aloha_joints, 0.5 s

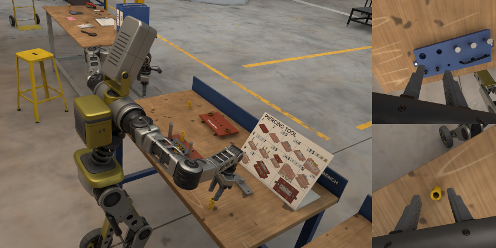R joints 99 91 -110 108 -85 92 -147, 288 -438 90, -25 8 -97, 28 96 0, 46. L joints 124 77 -119 113 -81 91 4, 375 360 191, 0 0 -100, -50 -86 0, 33. Torso joints 417. Base. Camera -464 -1156 1032, 53 68 -51, 82 -56 10
[2.172, 1.336, -2.082, 1.974, -1.419, 1.586, 0.078, 0.30, 1.724, 1.588, -1.920, 1.886, -1.486, 1.606, -2.561, 0.42, 0.417, 0.000, 0.000, 0.000]

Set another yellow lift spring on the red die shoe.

[2.172, 1.336, -2.082, 1.974, -1.419, 1.586, 0.078, 0.30, 1.646, 1.559, -1.967, 1.864, -1.520, 1.477, -2.564, 0.42, 0.417, 0.000, 0.000, 0.000]
